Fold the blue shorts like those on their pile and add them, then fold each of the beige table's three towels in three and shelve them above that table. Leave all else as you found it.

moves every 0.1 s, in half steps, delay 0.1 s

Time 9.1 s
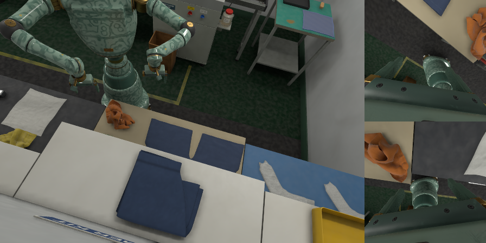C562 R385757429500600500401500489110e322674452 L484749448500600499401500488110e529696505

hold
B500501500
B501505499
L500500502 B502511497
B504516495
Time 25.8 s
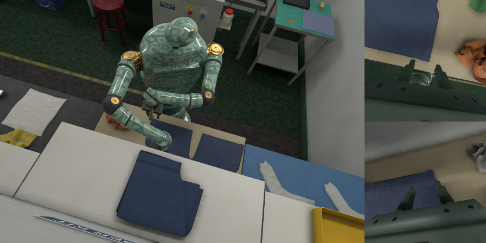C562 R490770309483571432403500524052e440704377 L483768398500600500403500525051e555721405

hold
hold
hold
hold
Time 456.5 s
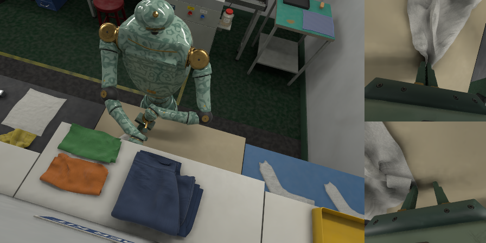C562 R460797334490594467596501473040e425733410 L460794387455589489415462538002e557745390

R522502498
R520502497
R520502499
R520502499
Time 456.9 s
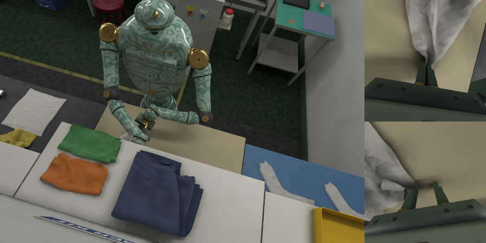C562 R464797333490594467596501473039e429732410 L460794387455589489415462538002e557745390

R520502499
R520502499
R520502499
R522504498
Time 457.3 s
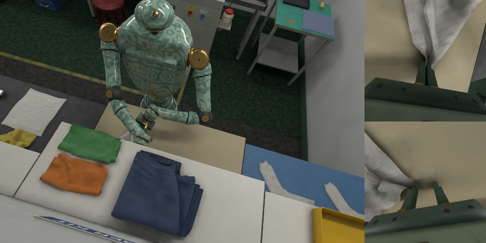C562 R467797333490594467596501473040e433731410 L460794387455589489415462538002e557745390

R518504499
hold
hold
hold
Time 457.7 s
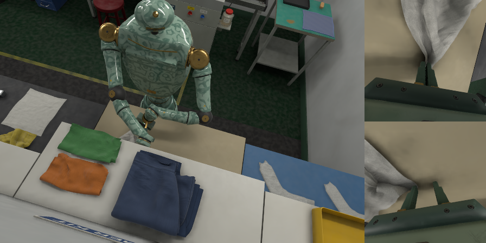C562 R470797333490594467596501473040e436730409 L460794387455589489415462538002e557745390

hold
R502496500
R504492499499498496500
R500488500
R497486503500498498500
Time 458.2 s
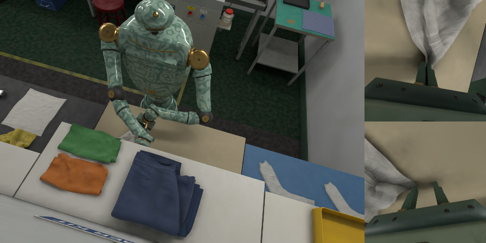C562 R470796332491594467596500474039e435730409 L460794387455589489415462538002e557745390

R493486506500496498500
R487486507
R485488508500496500500
R484490508500494500500
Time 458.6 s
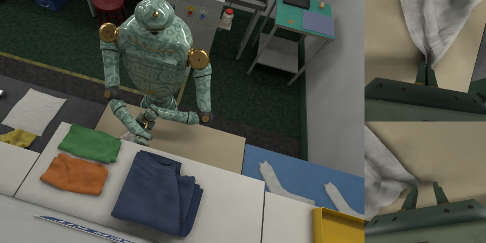C562 R468793334493594466597499476039e430731409 L460794387455589489416462538002e557745390

R487494507
R491498506
hold
hold
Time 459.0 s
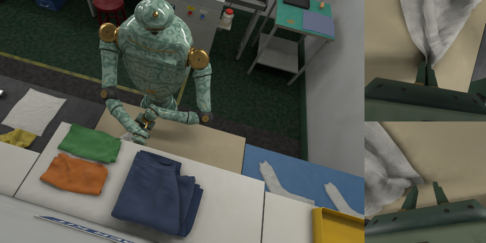C562 R466792335494594466598499478039e425733410 L460794387455589489415462538002e557745390

R500498500
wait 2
R495498505500498500500
R490496511
R487496514502498501500
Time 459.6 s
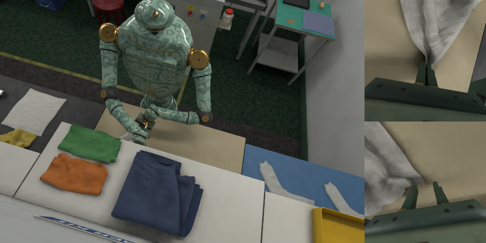C562 R465792335494594466598499479039e424733410 L460794387455589489416462538002e557745390

R484496517
R486498516
R485500514502500500500
R490504511504498501500
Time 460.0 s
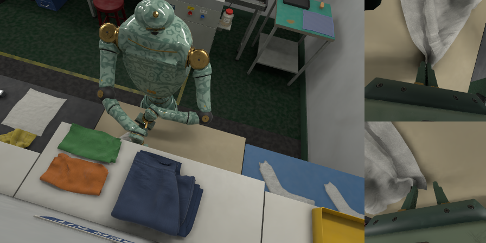C562 R462791338494594467598499480039e420735412 L460794387455589489416462538002e557745390

R494506508504498501500
R500512506504500499500
R499516504504500499500
R499516504
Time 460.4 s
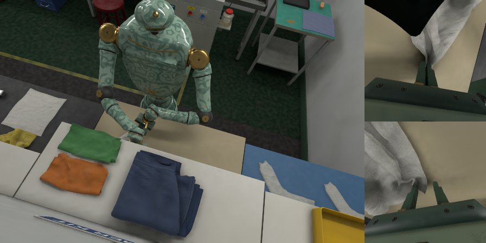C562 R461793340494595470598500480039e418735412 L460794387455589489415462538002e557745390

R500512502502500500500
hold
R500500500
hold
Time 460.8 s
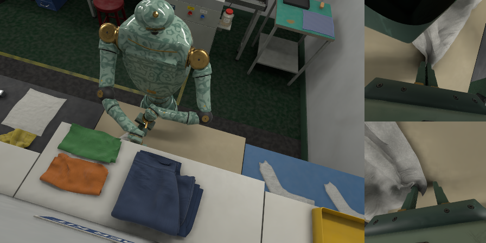C562 R461796340494596471598500480039e419736413 L460794387455589489415462538002e557745390

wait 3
R500500500
R500502500
R500504500
R500504500
R500504500
